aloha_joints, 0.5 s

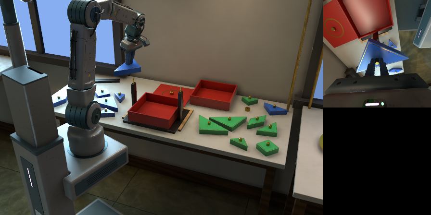R joints -18 6 -6 108 15 65 -87, 461 137 280, -1 23 -97, -100 -5 0, 13. Torso joints 418. Base. Camera -656 -989 939, 67 55 -50, 64 -77 0
[-0.316, 0.103, -0.112, 1.877, 0.262, 1.137, -1.522, 0.12, 0.418, 0.000, 0.000, 0.000]

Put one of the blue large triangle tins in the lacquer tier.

[-0.217, 0.172, -0.212, 1.922, 0.296, 1.078, -1.752, 0.00, 0.419, 0.000, 0.000, 0.000]
